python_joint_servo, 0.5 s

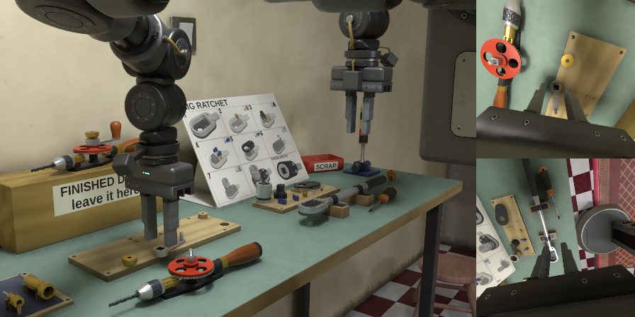R joints 118 42 -118 128 -71 10 83, 444 -286 889, 0 0 -100, -100 0 0, 22. L joints 91 14 -110 85 -70 2 73, 565 133 749, 0 0 -100, 100 3 0, 36. Torso joints 633. Camera -28 627 1033, 64 -74 -20, -76 -65 0
right.servo_j([2.059, 0.738, -2.059, 2.234, -1.238, 0.173, 1.442])
right.gripper.move(0.022)
left.servo_j([1.594, 0.251, -1.925, 1.481, -1.224, 0.044, 1.269])
left.gripper.move(0.036)
torso.move(0.633)

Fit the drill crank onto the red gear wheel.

right.servo_j([2.056, 0.737, -2.060, 2.233, -1.237, 0.170, 1.442])
left.servo_j([1.567, 0.241, -1.960, 1.453, -1.180, 0.032, 1.245])
torso.move(0.635)
